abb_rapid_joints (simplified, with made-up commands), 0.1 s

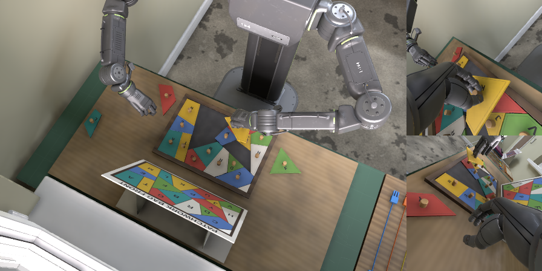R joints 86 63 -105 88 127 -57 -76, 494 -278 78, -1 1 -100, 10 100 1, 26, tips 12 20 104, 20 58 105, 6 59 105, -8 34 55, -18 33 50. L joints 87 44 -106 114 106 -45 -43, 398 59 83, 0 1 -100, 19 98 1, 6, tips 13 -29 104, 20 -46 105, 5 -50 105, -8 -31 52, -18 -33 46. Torso joints 664. Base. Camera 933 196 1280, -33 -18 -92, -45 89 -1
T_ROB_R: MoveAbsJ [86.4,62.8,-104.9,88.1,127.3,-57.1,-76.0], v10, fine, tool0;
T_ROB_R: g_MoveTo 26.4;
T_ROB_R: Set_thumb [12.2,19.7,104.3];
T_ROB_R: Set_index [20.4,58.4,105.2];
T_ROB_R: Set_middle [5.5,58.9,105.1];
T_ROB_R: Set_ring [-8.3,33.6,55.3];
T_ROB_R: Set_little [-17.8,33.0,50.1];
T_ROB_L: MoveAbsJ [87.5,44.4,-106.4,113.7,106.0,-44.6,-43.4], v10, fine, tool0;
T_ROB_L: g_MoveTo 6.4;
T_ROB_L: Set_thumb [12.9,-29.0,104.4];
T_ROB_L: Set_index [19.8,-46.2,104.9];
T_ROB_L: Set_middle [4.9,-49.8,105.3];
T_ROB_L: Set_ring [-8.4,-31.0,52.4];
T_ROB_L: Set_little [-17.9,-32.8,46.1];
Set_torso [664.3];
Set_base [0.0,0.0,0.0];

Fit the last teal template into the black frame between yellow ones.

T_ROB_R: MoveAbsJ [85.5,64.4,-104.6,78.3,127.6,-50.5,-66.3], v400, fine, tool0;
T_ROB_R: g_MoveTo 26.7;
T_ROB_R: Set_thumb [12.3,19.7,104.4];
T_ROB_R: Set_index [20.4,58.5,105.2];
T_ROB_R: Set_middle [5.5,59.0,105.1];
T_ROB_R: Set_ring [-8.4,33.8,55.3];
T_ROB_R: Set_little [-17.6,33.0,50.2];
T_ROB_L: MoveAbsJ [84.0,28.5,-102.5,99.9,115.1,-54.5,-63.0], v800, fine, tool0;
T_ROB_L: g_MoveTo 0.0;
T_ROB_L: Set_thumb [13.2,-36.1,102.2];
T_ROB_L: Set_index [19.5,-44.6,104.5];
T_ROB_L: Set_middle [4.6,-45.0,103.2];
T_ROB_L: Set_ring [-8.5,-31.0,52.6];
T_ROB_L: Set_little [-17.6,-32.9,46.1];
Set_torso [667.6];
Set_base [0.1,-0.1,0.0];
